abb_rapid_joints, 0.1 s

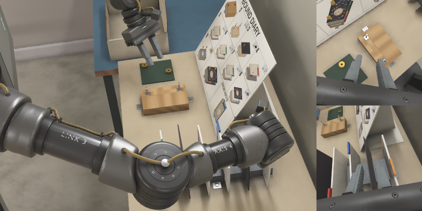R joints 66 35 -67 56 -67 23 -153, 642 -229 144, 11 72 -68, 99 -17 -3, 25. L joints 92 42 -121 111 -33 -11 -88, 517 193 127, 24 -40 -88, -86 -51 0, 32. Torso joints 835. Base. Camera 279 -1019 1100, 14 71 -69, 96 -27 -9
T_ROB_R: MoveAbsJ [66.4,35.1,-67.3,55.9,-66.6,22.7,-152.9], vmax, fine, tool0;
T_ROB_R: g_MoveTo 24.9;
T_ROB_L: MoveAbsJ [91.8,42.3,-121.2,111.1,-33.0,-11.4,-88.4], vmax, fine, tool0;
T_ROB_L: g_MoveTo 32.1;
Set_torso [835.2];
Set_base [0.0,0.0,0.0];

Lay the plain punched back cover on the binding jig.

T_ROB_R: MoveAbsJ [65.0,33.9,-68.8,52.9,-64.6,23.7,-155.2], vmax, fine, tool0;
Set_base [0.1,0.0,0.0];
